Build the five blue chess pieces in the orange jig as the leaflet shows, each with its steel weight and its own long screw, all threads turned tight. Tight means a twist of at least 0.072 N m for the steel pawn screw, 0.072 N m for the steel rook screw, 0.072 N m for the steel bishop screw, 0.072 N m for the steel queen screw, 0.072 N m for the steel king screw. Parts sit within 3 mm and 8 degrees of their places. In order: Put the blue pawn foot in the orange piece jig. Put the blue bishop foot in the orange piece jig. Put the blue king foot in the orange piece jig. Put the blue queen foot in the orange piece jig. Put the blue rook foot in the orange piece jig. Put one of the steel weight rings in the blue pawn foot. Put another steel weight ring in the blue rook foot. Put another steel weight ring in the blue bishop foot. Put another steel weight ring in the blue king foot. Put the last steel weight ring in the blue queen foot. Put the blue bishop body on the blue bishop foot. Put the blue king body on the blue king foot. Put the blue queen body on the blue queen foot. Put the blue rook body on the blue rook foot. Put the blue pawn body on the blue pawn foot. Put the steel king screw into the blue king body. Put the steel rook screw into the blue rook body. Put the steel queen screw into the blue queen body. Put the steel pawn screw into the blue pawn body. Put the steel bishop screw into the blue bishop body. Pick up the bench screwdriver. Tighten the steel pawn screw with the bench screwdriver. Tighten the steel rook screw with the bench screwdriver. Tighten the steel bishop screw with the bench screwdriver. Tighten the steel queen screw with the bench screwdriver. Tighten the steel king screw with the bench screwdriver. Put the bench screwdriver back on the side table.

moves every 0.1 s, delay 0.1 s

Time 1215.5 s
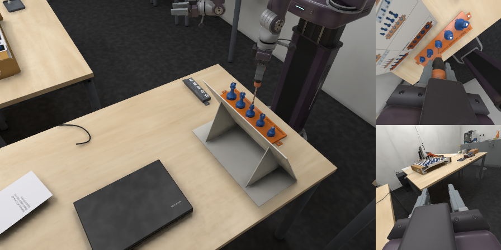C548 R480670601401509511511500599050e530597595 L569677473500600501556499583030e588553483

L502502500500563500500
L502502499500563500500
L502502499500563500500
L502502500500562500500
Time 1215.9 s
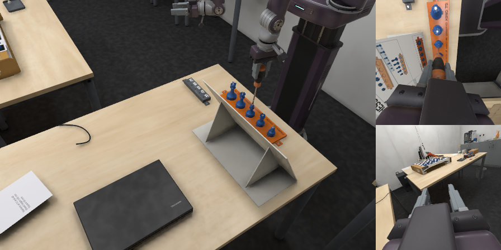C548 R480670601401509511511500599050e530597595 L569677473500600500600500508030e588553483

L503501500500557500500
L503497500
L502493499500501500500
L501493499500471500500
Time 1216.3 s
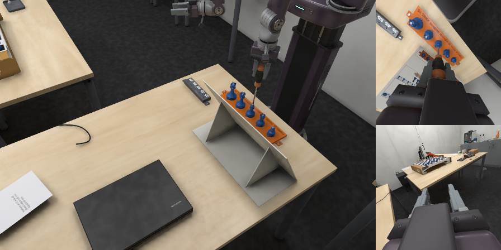C548 R480670601401509511511500599050e530597595 L569676473500600500593500463030e589552483

L502496500500450500500
L502498500500441500500
L501499500500440500500
L501499500500440500500
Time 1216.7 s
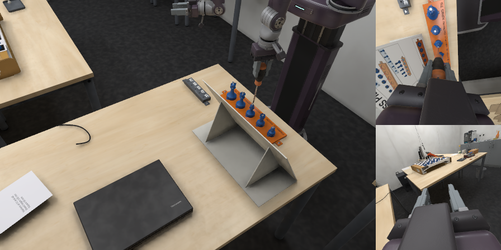C548 R480670601401509511511500599050e530597595 L569675473500600500592500540030e589551483

L501499500500440500500
L501499500500439500500
L501499500500440500500
L501499500499440500500
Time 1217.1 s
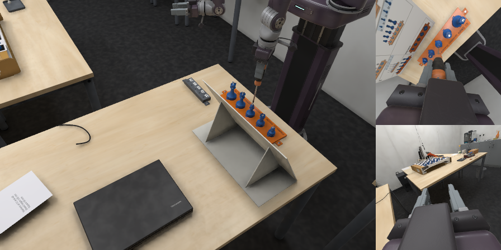C548 R480670601401509511511500599050e530597595 L569675473500600500529500596030e589551483

L501499500499440500500
L501500500500440500500
L502499500500439500500
L502499500500439500500
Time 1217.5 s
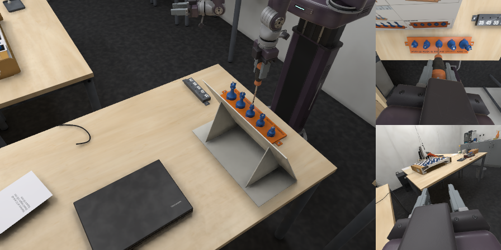C548 R480670601401509511511500599050e530597595 L569675473500600500444500583030e589551483

L501499500500440500500
L501499500500440500500
L501499500499440500500
L501499500499440501500
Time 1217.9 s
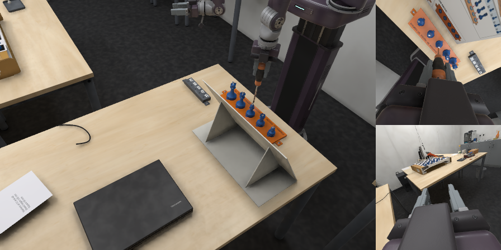C548 R480670601401509511511500599050e530597595 L569675473501600500401501510030e589551484

L501499500499440501500
L501499499500439500500
L501499500500439500500
L501500500499439500500
